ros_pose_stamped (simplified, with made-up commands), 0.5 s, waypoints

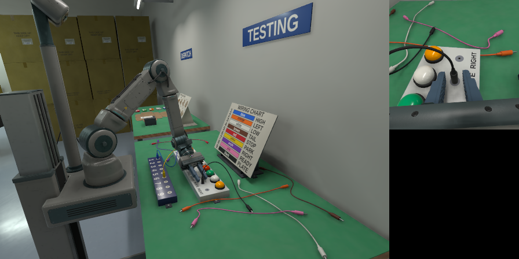R 449 -71 54, 18 -85 -50, -98 -22 0, 28. Base. Camera 195 -852 514, 28 92 -28, 95 -30 -6
pose: {position: {x: 0.4488, y: -0.0707, z: 0.0539}, orientation: {x: 0.676, y: -0.542, z: 0.388, w: 0.314}}
gripper: {position: 0.0275}
base: {forward: 0.0000, left: 0.0000, turn_left: 0.000}

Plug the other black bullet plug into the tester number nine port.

pose: {position: {x: 0.4404, y: -0.0172, z: 0.1216}, orientation: {x: 0.676, y: -0.555, z: 0.377, w: 0.305}}
